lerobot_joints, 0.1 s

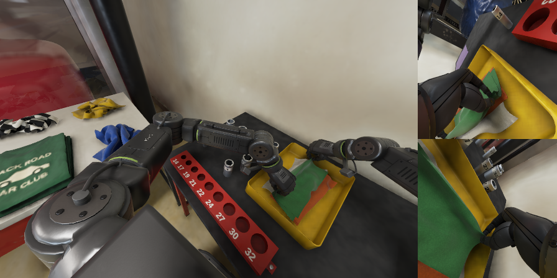R joints 87 29 -97 70 100 -40 -46, 660 -82 61, 33 -8 -94, 25 97 0, 0, tips 12 33 104, 14 46 105, 6 38 54, -9 36 48, -18 35 44. L joints 73 35 -85 110 86 -52 -39, 446 -11 45, 24 -7 -97, 25 97 -1, 0, tips 12 -31 104, 14 -44 104, 6 -38 53, -9 -36 47, -18 -35 42. Torso joints 589. Base. Head 36 44. Camera 121 49 514, 58 43 -69, 59 -81 0
{"right_j1.pos": 86.6, "right_j2.pos": 28.8, "right_j3.pos": -96.8, "right_j4.pos": 70.2, "right_j5.pos": 99.8, "right_j6.pos": -40.5, "right_j7.pos": -45.5, "right_grip.pos": 0, "right_thumb_x.pos": 12.3, "right_thumb_y.pos": 33.3, "right_thumb_z.pos": 103.6, "right_index_x.pos": 13.6, "right_index_y.pos": 46.2, "right_index_z.pos": 105.1, "right_middle_x.pos": 5.7, "right_middle_y.pos": 37.7, "right_middle_z.pos": 54.4, "right_ring_x.pos": -8.7, "right_ring_y.pos": 35.6, "right_ring_z.pos": 48.3, "right_little_x.pos": -17.9, "right_little_y.pos": 34.5, "right_little_z.pos": 43.7, "left_j1.pos": 73.3, "left_j2.pos": 35.3, "left_j3.pos": -84.6, "left_j4.pos": 109.7, "left_j5.pos": 85.6, "left_j6.pos": -51.6, "left_j7.pos": -39.2, "left_grip.pos": 0, "left_thumb_x.pos": 11.7, "left_thumb_y.pos": -31.4, "left_thumb_z.pos": 103.6, "left_index_x.pos": 14.1, "left_index_y.pos": -44.5, "left_index_z.pos": 104.2, "left_middle_x.pos": 5.9, "left_middle_y.pos": -38.0, "left_middle_z.pos": 52.9, "left_ring_x.pos": -8.9, "left_ring_y.pos": -36.0, "left_ring_z.pos": 46.8, "left_little_x.pos": -18.3, "left_little_y.pos": -35.1, "left_little_z.pos": 42.5, "t1.pos": 589.2, "forward.pos": 0.0, "left.pos": 0.0, "turn_left.pos": 0.0, "pan.pos": 36.2, "tilt.pos": 43.6}

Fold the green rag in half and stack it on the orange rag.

{"right_j1.pos": 86.1, "right_j2.pos": 27.8, "right_j3.pos": -96.9, "right_j4.pos": 69.2, "right_j5.pos": 99.6, "right_j6.pos": -40.0, "right_j7.pos": -45.6, "right_grip.pos": 0, "right_thumb_x.pos": 12.7, "right_thumb_y.pos": 37.5, "right_thumb_z.pos": 102.5, "right_index_x.pos": 14.5, "right_index_y.pos": 40.5, "right_index_z.pos": 103.2, "right_middle_x.pos": 5.7, "right_middle_y.pos": 37.7, "right_middle_z.pos": 54.5, "right_ring_x.pos": -8.8, "right_ring_y.pos": 35.7, "right_ring_z.pos": 48.3, "right_little_x.pos": -17.5, "right_little_y.pos": 34.5, "right_little_z.pos": 43.7, "left_j1.pos": 72.7, "left_j2.pos": 36.0, "left_j3.pos": -84.8, "left_j4.pos": 109.6, "left_j5.pos": 85.6, "left_j6.pos": -51.3, "left_j7.pos": -40.3, "left_grip.pos": 0, "left_thumb_x.pos": 13.7, "left_thumb_y.pos": -43.1, "left_thumb_z.pos": 99.5, "left_index_x.pos": 16.0, "left_index_y.pos": -32.9, "left_index_z.pos": 99.3, "left_middle_x.pos": 5.8, "left_middle_y.pos": -37.5, "left_middle_z.pos": 53.3, "left_ring_x.pos": -9.1, "left_ring_y.pos": -36.3, "left_ring_z.pos": 46.6, "left_little_x.pos": -17.9, "left_little_y.pos": -35.0, "left_little_z.pos": 42.4, "t1.pos": 589.2, "forward.pos": 0.0, "left.pos": 0.0, "turn_left.pos": 0.0, "pan.pos": 36.2, "tilt.pos": 43.6}
